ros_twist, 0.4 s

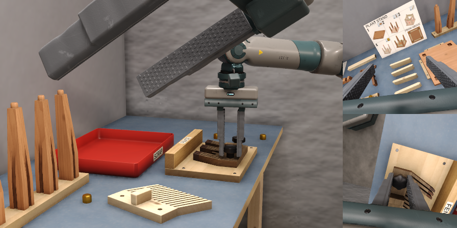R 672 -256 55, -1 0 -100, 94 34 0, 32. L 436 508 350, 81 20 -55, 8 -97 -24, 128. Base. Camera 185 825 397, 51 -83 -20, -85 -52 0

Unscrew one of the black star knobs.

right_twist: {linear: {x: 0.001, y: 0.000, z: 0.000}, angular: {x: -0.02, y: 0.00, z: 2.12}}
right_gripper: {position: 0.000}
left_twist: {linear: {x: 0.000, y: 0.000, z: 0.000}, angular: {x: 0.00, y: 0.00, z: 0.00}}
left_gripper: {position: 0.128}
cmd_vel: {linear: {x: -0.001, y: 0.000}, angular: {z: -0.002}}
